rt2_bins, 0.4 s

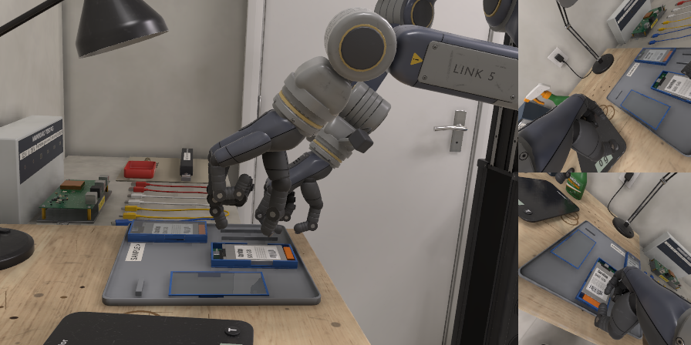R 388 132 943, -2 2 -100, 100 -8 -2, 8, tips 18 30 106, 18 63 108, 7 43 74, -10 41 66, -22 40 59. L 492 342 1035, -1 0 -100, -91 42 0, 25, tips 15 -19 124, 15 -74 125, 7 -44 75, -10 -41 66, -21 -39 60. Base. Camera 578 915 1224, -17 -96 -22, -99 16 6

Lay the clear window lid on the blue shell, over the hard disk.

0 128 128 129 128 128 128 233 128 128 128 128 128 128 128 128 128 128 128 128 128 127 129 128 128 128 128 128 128 188 128 128 128 128 128 128 128 128 128 128 128 128 128 128 128 128 128 128
